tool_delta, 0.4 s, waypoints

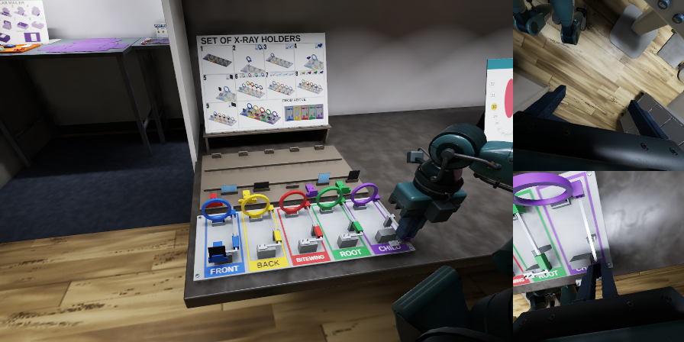R 314 413 337, -2 100 0, 99 2 15, 11. L -455 220 -47, 0 100 0, -87 0 -49, 110. Base. Head -29 37. Camera 463, 0 60 80, 100 0 0

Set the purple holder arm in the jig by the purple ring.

R511500500501500500489 B500500500 E501500
